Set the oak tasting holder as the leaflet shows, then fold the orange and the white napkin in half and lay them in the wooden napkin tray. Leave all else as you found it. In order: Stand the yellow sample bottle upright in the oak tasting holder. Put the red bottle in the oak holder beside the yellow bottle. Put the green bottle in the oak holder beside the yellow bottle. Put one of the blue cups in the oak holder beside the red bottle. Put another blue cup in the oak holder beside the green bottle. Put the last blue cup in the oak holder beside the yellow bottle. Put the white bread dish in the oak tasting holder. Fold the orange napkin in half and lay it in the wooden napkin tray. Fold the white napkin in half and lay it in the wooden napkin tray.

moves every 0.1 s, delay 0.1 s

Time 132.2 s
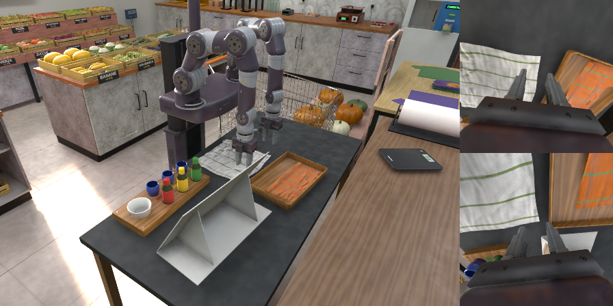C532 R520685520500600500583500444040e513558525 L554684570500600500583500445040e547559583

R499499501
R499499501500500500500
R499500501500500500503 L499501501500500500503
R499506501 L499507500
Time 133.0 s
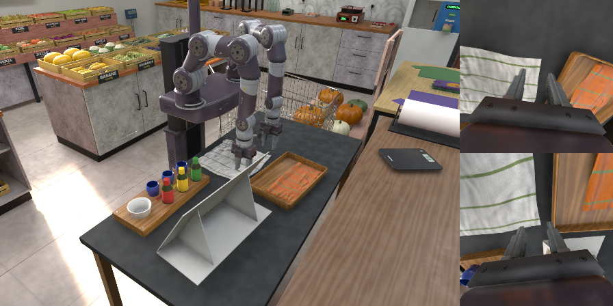C532 R520693521499600500583501444043e516564523 L554693570500600501583501443043e548565580

R497530502500501499500 L499530501
R498522501 L499522501
R499514501 L499514501
R500508501 L499509501
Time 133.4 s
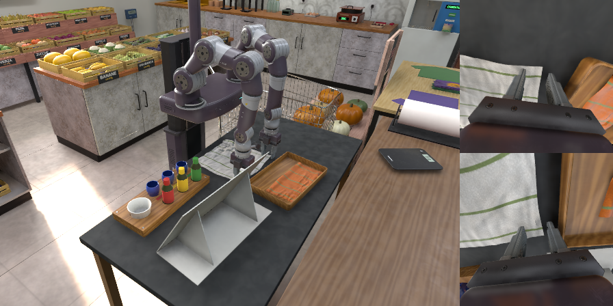C532 R519705521500600500582500443043e520577520 L554705570500600500582501443043e551577575

R500505501 L499506501500501500500
R500503500
Re471505518 Le490505517
Re469505518 Le486506522
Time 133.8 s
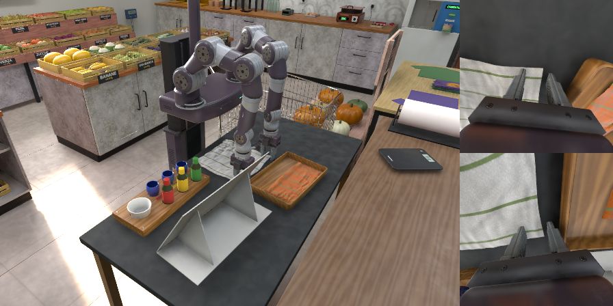C532 R519707521500600501582501443043e521579520 L554706570500600501582501442043e551580575

R500503501499500499460 L500502501499500499460
R500503500500500499460 L500502501499500499460
R500503500500500499460 L502502498499500499475
Re469504518 L504503497
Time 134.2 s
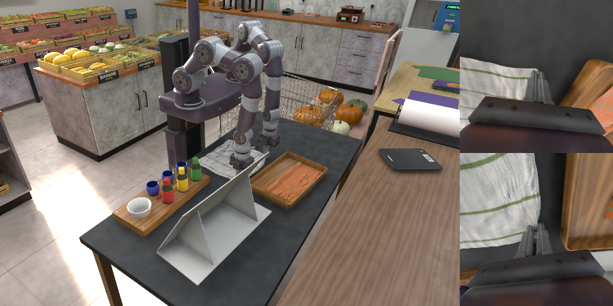C532 R518707522499600501582501443002e521580520 L553706570500600500582500442002e548580580

Re469504519
R501500500500500500500 L501500500500500500500
L500500500
R500501500500500500500
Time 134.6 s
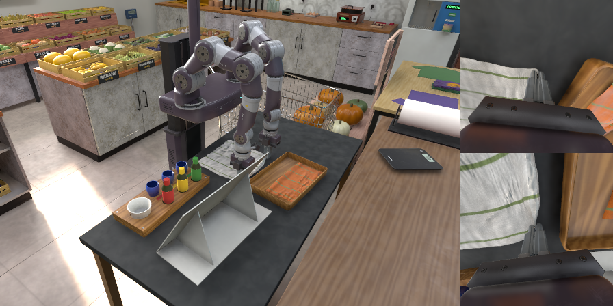C532 R519707521500600501582501443002e520579520 L554706570500600500582500443002e548580580

hold
hold
hold
R499490501 L500490501
R499479501 L499478501
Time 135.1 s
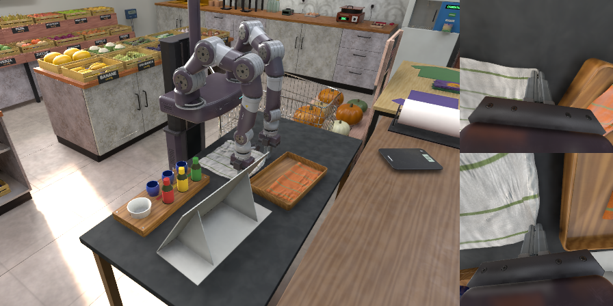C532 R519707521500600501582501443002e520579520 L554706570500600501582501442002e548580580

R498464501 L498464502
R497453502 L497453502
R496447503 L497447502
R496445503 L497445502500500500500
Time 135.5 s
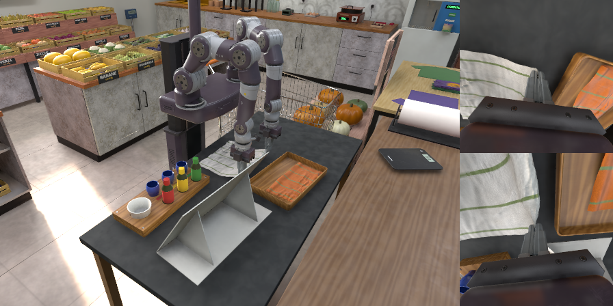C532 R519693521500600500582500443002e516565523 L554692570500600500582500443002e544567585

R497445502 L498445502
R498445502500500500500 L498445502
R498445503 L498445502
R496445503 L497445502
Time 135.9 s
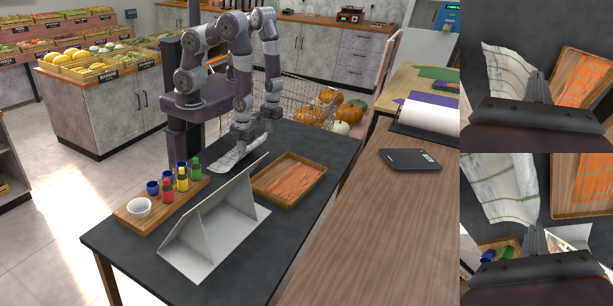C532 R518669522501600500582499442002e503543530 L553668571501600499582499442002e537548597

R496445502 L497444502
R498445501 L499444501
R504446497500500500500 L504447497500500500500
R511450492499500499500 L513451490498500499500
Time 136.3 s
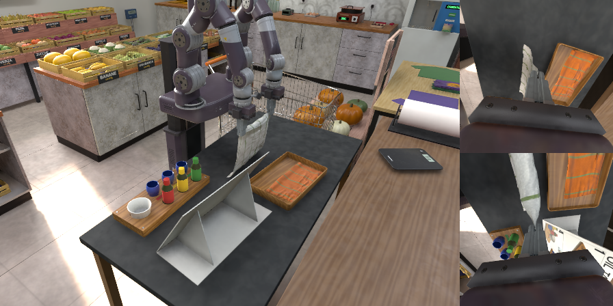C532 R517645522501600500582499443002e484529541 L552644571501600499582499442002e529535611

R524464482498501497500 L526464480496501498500
R535479473497502495500e502500498 L538479471495502496500e518488481
R542491468496502493500 L546491466494502495500
R544498467495502493500 L547499464494502494500
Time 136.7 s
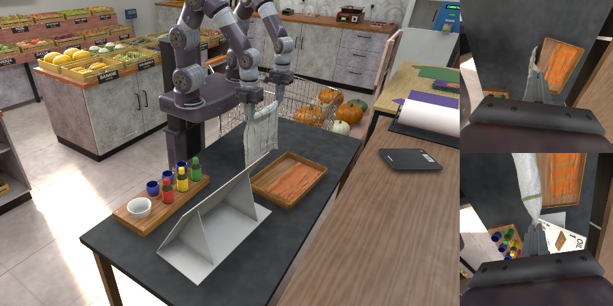C532 R526629516506600497581493442002e479526544 L562628564504600494581493441002e529529612

R543500468495502492500 L546501465493502493500
R542499469495502491500 L546500466493502493500
R541498470495502492500 L545499467493501493500
R542498469494502492500 L545499466493501493500
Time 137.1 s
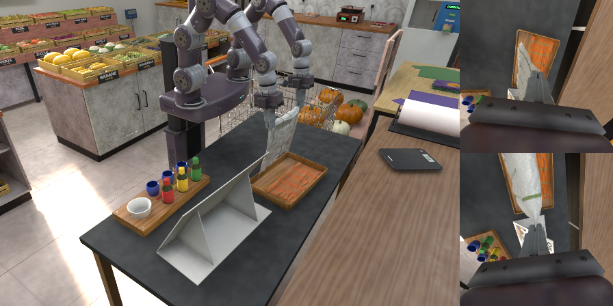C532 R544629501516598490578482440002e489530537 L582628548511598486578482440002e540533602

R542499468495502492500 L546500466493502492500
R542500469495502491500 L546500466493502492500
R541499470495502491500 L544500467494502493500
R537498472495502492500 L540499470494501493500
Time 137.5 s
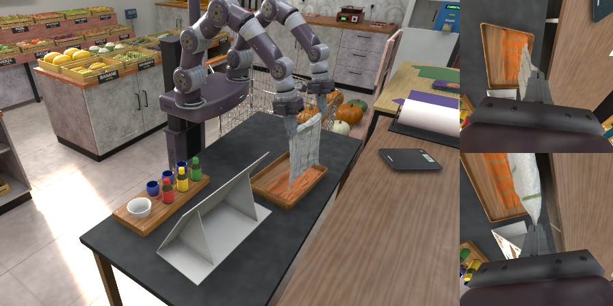C532 R563630487526595483573470439002e499536529 L602628533520595477574470440002e550542593

R529499479496502494500 L531499477495501494500
R519499486497501496500 L521498485497501495500
R509498494 L510498493498500497500
hold
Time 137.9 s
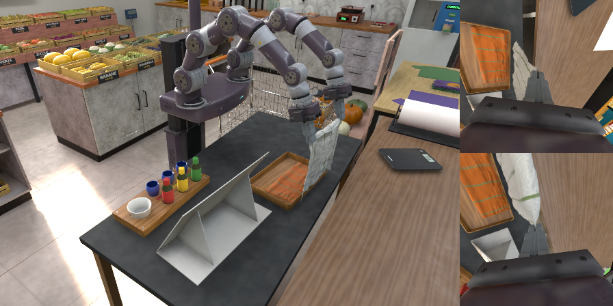C532 R576630477533592478569461439002e506542524 L616629523526592471570461441002e557550587

L499499501
hold
hold
hold
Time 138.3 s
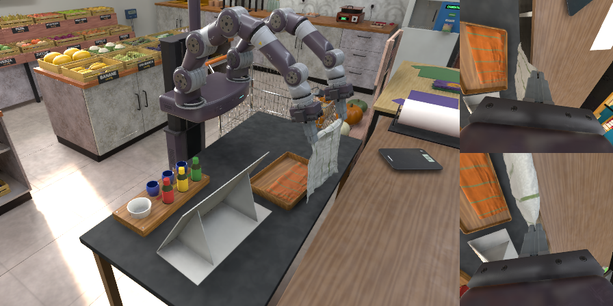C532 R576629477533592477569460440002e506542524 L616628522528591470570460441002e557550587

hold
hold
hold
hold
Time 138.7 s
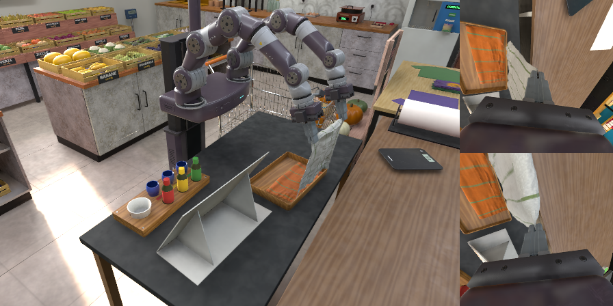C532 R576629477533592477569460440002e506542524 L617628522527591470570460441002e557550587

hold
hold
hold
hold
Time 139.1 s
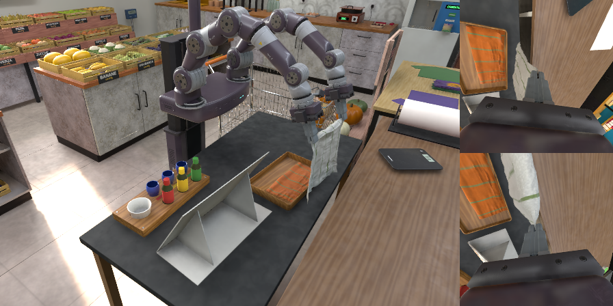C532 R576629477533592477569460440002e506542524 L616628522527591470570460441002e557550587

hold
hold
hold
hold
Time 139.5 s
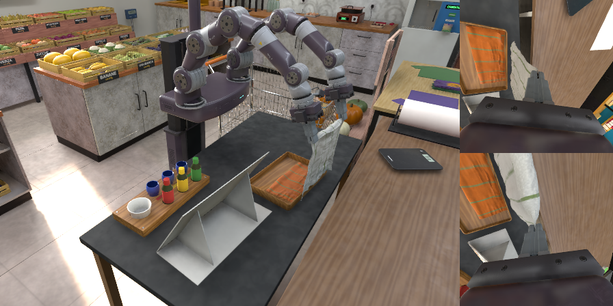C532 R576629477533592477569460440002e506542524 L616628522527591470570460441002e557550587

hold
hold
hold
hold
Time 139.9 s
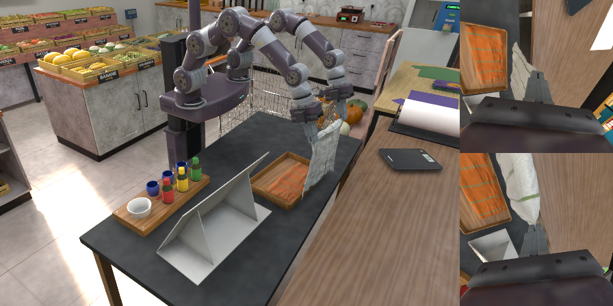C532 R576629477533592477569460440002e506542524 L616628522527591470570460441002e557550587

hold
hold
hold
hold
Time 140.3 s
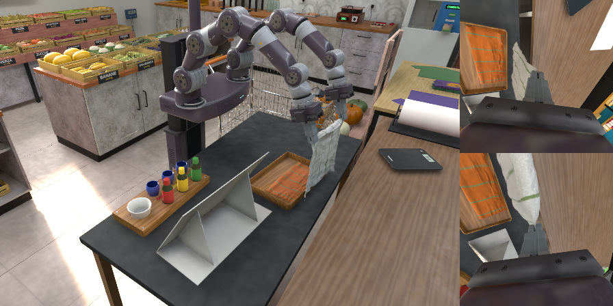C532 R576629477533592477569460440002e506542524 L616628522527591470570460441002e557550587

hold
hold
R499500501 L499500501
R498507500501501502500 L499507500502501502500
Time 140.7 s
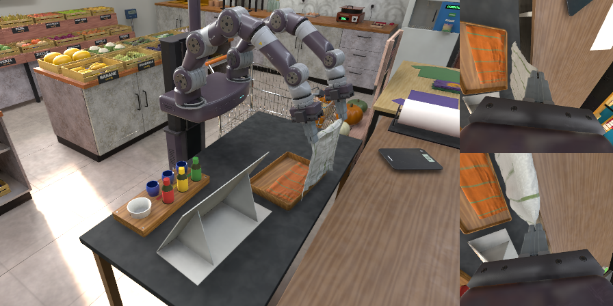C532 R576629477533592477569460440002e506542524 L616628522527591470570460441002e557550587

R496514501503501504500 L497514500505501504500
R488517508505501507500 L490517506506501506500
R478517517507501509500 L480516515507501507500
R469512526507500509500 L470511524508501507500
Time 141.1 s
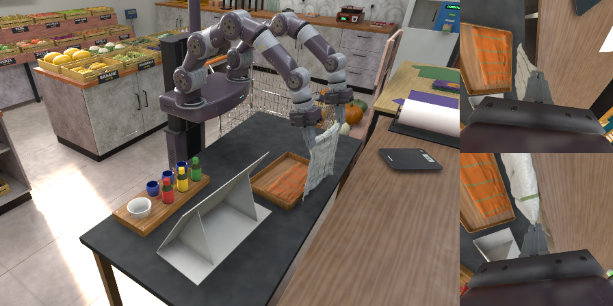C532 R574635478527594481571467437002e508545523 L615634523522594476572468438002e559554585

R465508531506500508500 L464508531508500507500
R466513530506500509500 L465512531508500508500
R468521528507500510500 L468521529509500509500
R472527526507500511500 L471527526510500509500
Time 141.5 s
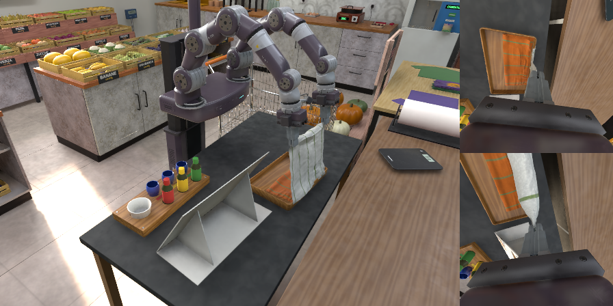C532 R560640490515598490574482435002e505542526 L601639534512598486574482435002e555549587

R472529525507500510500 L472528525509500508500
R471527526505500507500 L470527526506500506500
R469525527 L469525527503500503500
R469525527501500501500 L469525528
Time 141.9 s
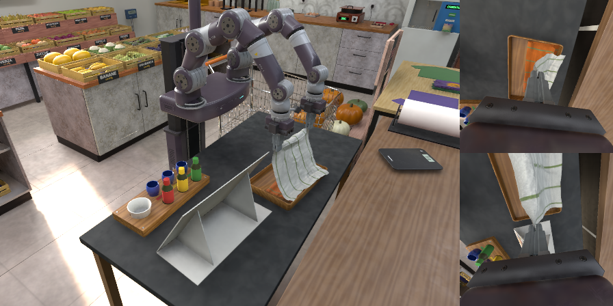C532 R549653500501600499575498434002e507544526 L589652545501600498575498434002e554550587

R472528525 L472527525
R482534516 L481534516
R492538507 L492538507
R500532501 L500532501
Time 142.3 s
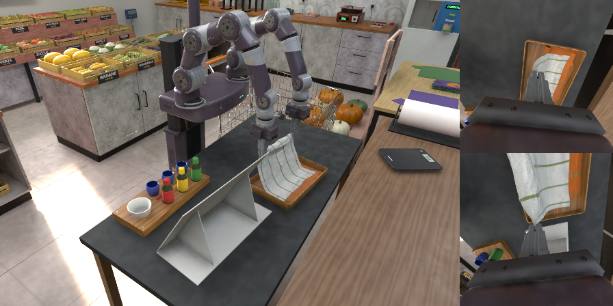C532 R537665510501600500575500434002e508547527 L578664555500600499575499434002e552552587

R503521498 L502521498500500500500
R501510499 L501509500
L499502501
hold
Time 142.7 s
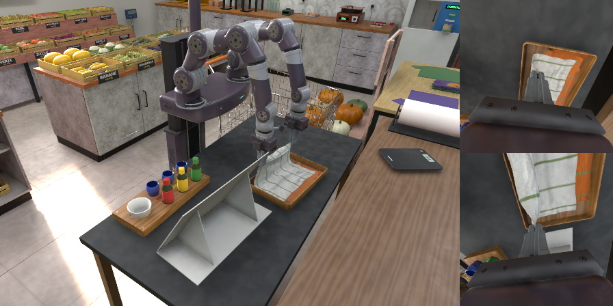C532 R538676510500600500575500434002e513554524 L579675554500600500575500434002e555559583

L499499501
hold
hold
hold
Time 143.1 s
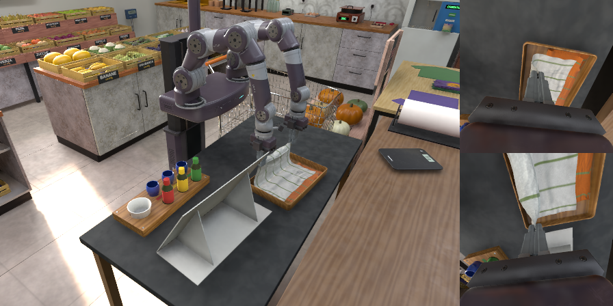C532 R538676510501600500575500434002e513555524 L578675554500600500575500434002e555559583

hold
hold
hold
hold
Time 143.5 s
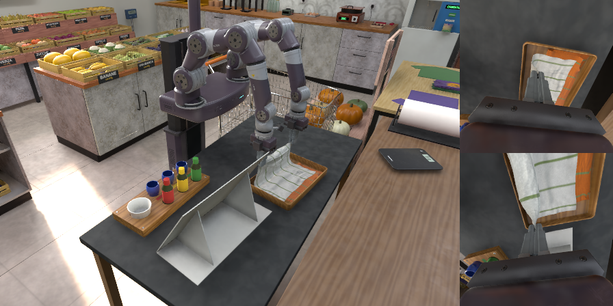C532 R538676510501600500575500434002e513554524 L578675554500600500575500434002e555559583

hold
R505504497 L505504497
R511509492500501501500 L512509492
R519515487 L519515487
R523519484 L524519484
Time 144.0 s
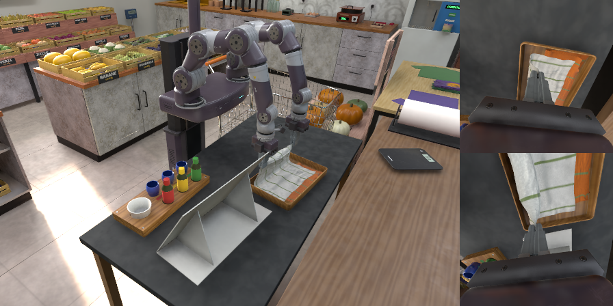C532 R540678508500600500575500433002e515557523 L581677553500600500575500434002e557562582

R524522482 L524522482500501500500
R523522482 L523523482
R521523483 L522524482
R519524483 L520525483
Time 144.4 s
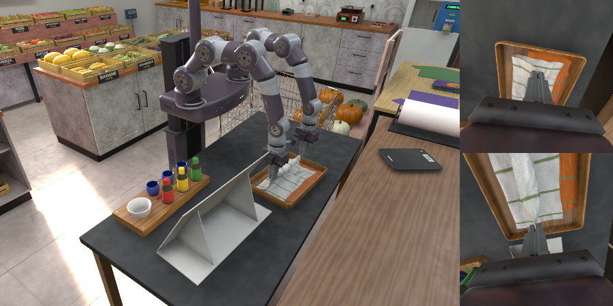C532 R550688501499600501574501433002e522569518 L591686545499600501574501433002e563575577

R515524486499501499500 L515524486
R511522490 L512522490
R508518493 L508518493
R505514495 L505514496
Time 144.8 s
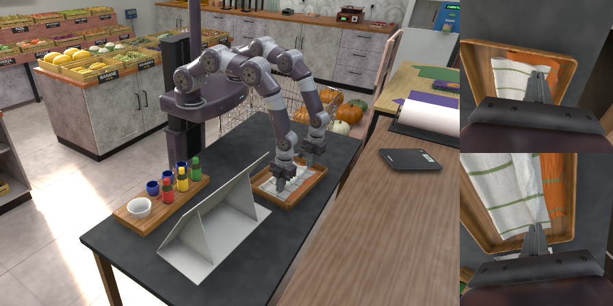C532 R557698494499600500574501433002e526581514 L599697538499600501574501433002e567589574

R503507498 L502508498
hold
hold
R499499501
